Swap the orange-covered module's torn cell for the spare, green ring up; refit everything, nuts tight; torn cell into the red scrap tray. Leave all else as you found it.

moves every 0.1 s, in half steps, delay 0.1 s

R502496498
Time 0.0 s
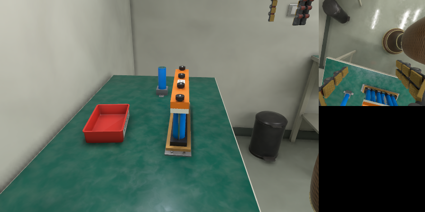C527 R618519471499600500521500402132e645409378

B500497500
B499488500
B498477500
B497467500
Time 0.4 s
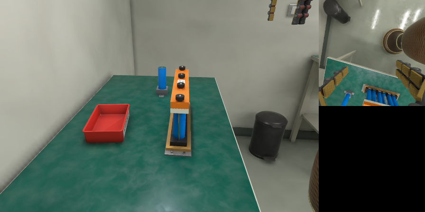C527 R617519476499600501521501402132e644409383

R502502508 B497460500
B497457500
B497458500
B497462500
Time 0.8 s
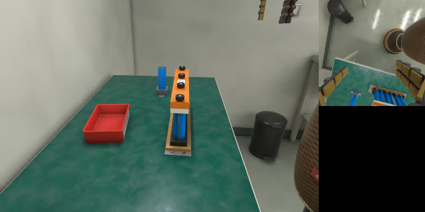C527 R614520496500600500521500402132e641409401

B497469500
B498478500
hold
hold
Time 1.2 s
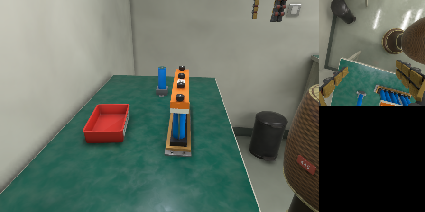C527 R613520503500600500521500402132e640409409

hold
hold
hold
hold
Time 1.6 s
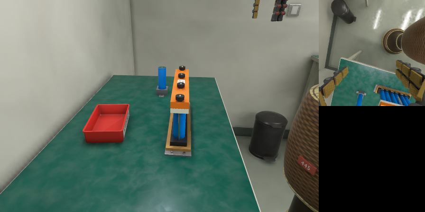C527 R613519503500600500521500402132e640409410

hold
hold
hold
R484496489500518500460
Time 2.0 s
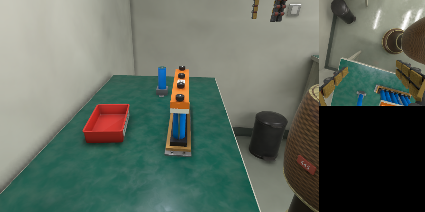C527 R613519502499600500520500402132e640409410

R463498484500540498460
R443498477500560498460
R431498471500574500500
R420498464500586502500
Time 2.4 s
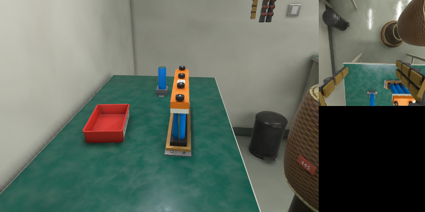C527 R602520498501600500479500402130e637409409

R412498462502594502460
R410498462502596502460
R410500460500596502460
R412502462500596502460
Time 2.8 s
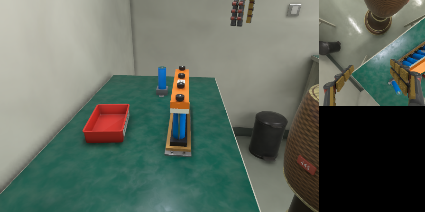C527 R579520489501600500414501448093e632410408

R412502462500596502460
R410504462500598502461
R408506462500600504500
R408508460502600504500
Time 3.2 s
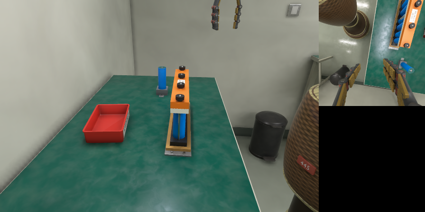C527 R561522482501600500401501511061e624412410

R408510460502600502500
R408516460500602502500
R408522462500602504500
R412528464502602504500
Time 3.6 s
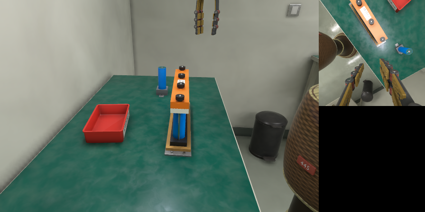C527 R541526474501600500436501577049e614415412

R416536464502602502500
R424544465502600502500
R439554473502590502500
R461556482500576504500
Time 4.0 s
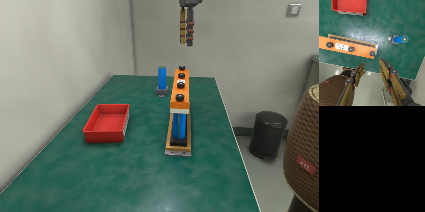C527 R523536467502600500504500600049e601421414

R484548491500558504500
R498534498502540504500
R502516498500520502500
hold
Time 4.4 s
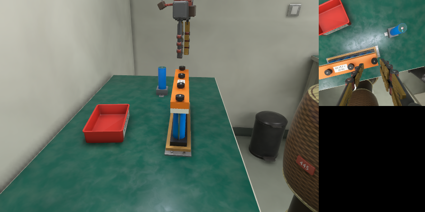C527 R521544466500600500535500594049e598424416

R502498498
hold
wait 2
R504494498
R506492496
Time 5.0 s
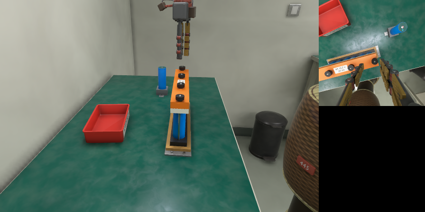C527 R521544466500600500535500594049e598424416

hold
hold
hold
R504514506500502500492
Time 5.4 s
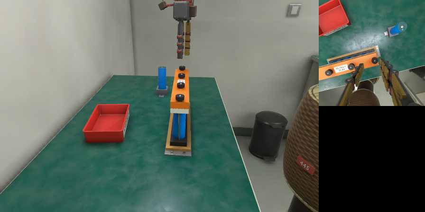C527 R521544466500600500535500594049e598424416

R507530512500504500500
R508544510
R506544508502502502500
R504538502
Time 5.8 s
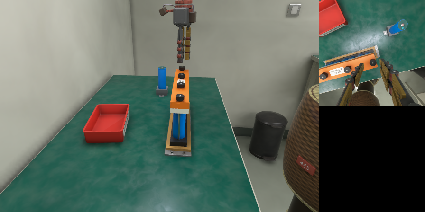C527 R522551468500600499536501593049e595427419

R504524498
R502512498
R502504498500500500500
R502498498500500500468
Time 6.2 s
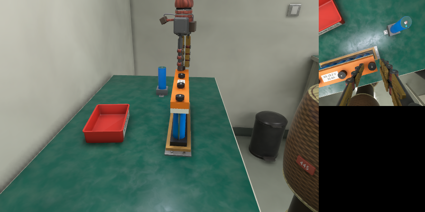C527 R522557468500600500537500593041e594429420

hold
hold
hold
hold
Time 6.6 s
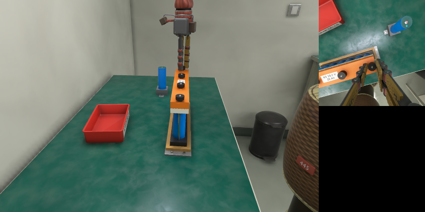C527 R522557469500600500537500593024e594429420

hold
R502496498500454500500
R502496498500408500500
R502496498500390500500
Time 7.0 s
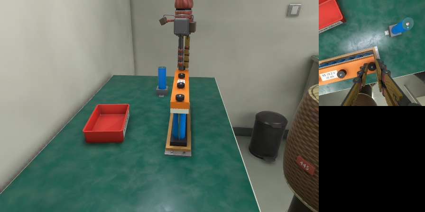C527 R522557468500600500504500600023e594429420

R502496500498390500500
R502496500498390500500
R502496500498390500500
R502496500498388500500
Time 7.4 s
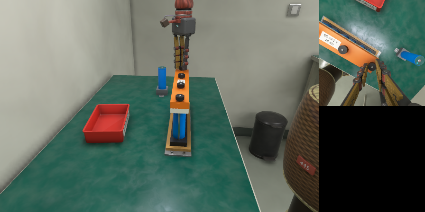C527 R522557468500600500437500577023e594429420

R502496500498388500500
R502496500500390500500
R502496500500390500500
R500496500500388500500
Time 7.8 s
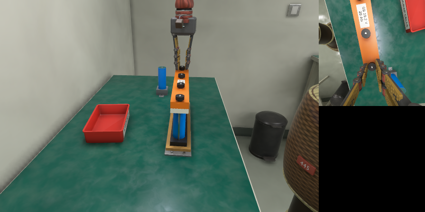C527 R522557468500600500400500494023e594429420

R500496500500388500500
R500496500500390500500
R500496500500390500500
R500496498500388500500
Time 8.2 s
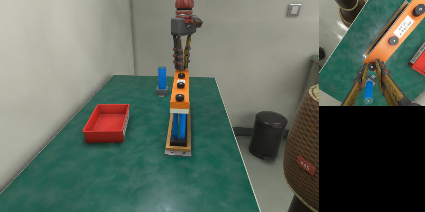C527 R522557469500600500437500422023e594429420

R500496498500388500500
R500496498500390500500
R500496498500390500500
R500496498498388500500
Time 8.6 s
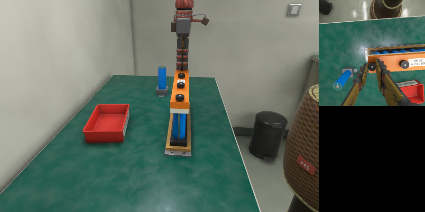C527 R522557469500600500505500400023e594429420

R500496498498388500500
R500496496500390500500
R500496496500390500500
R502496496498390500500
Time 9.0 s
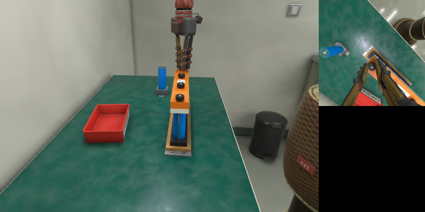C527 R522557469500600500584500445023e594429419

R502496496498388500500
R502496496498388500500
R502496496498390500500
R502496496498390500500
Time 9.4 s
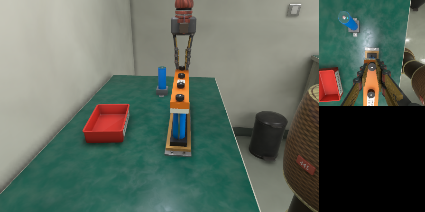C527 R522557469500600500597500525023e594429420

R502496496500396500511
R502496498500436500500
R504496498500478500500
hold
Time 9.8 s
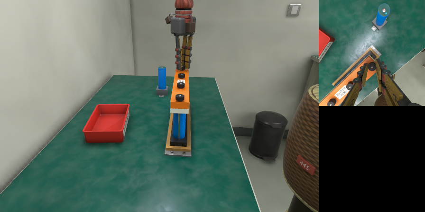C527 R522557469500600500573500569023e594429419

R502496498500500500500
hold
hold
hold
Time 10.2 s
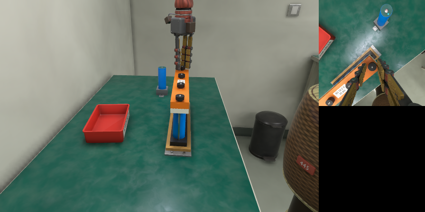C527 R522557469500600500573500569034e594429419

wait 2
R504496498500546500500
R504496498500592500500
R502496498500610500500
R502496498502612500500
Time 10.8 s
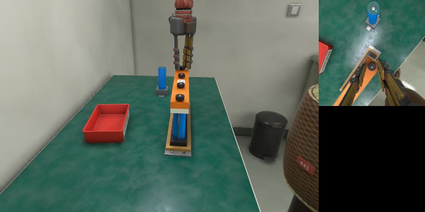C527 R522557469500600500595500531034e594429420

R502498498502612500500
R502496498500610500500
R504496498500610500500
R504496500502612500500
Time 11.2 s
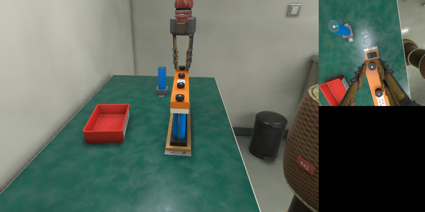C527 R522557469500600500581500441034e594429420

R502496498502612500500
R502496498500610500500
R502496498500610500500
R504496500502610500500
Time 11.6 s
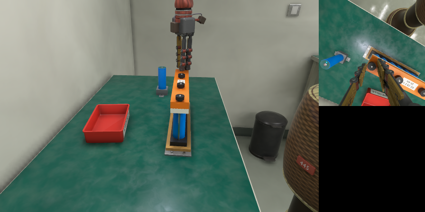C527 R522557469500600500521500402034e594429420

R502496498502610500500
R502496498500612500500
R502496498500612500500
R504496498502610500500
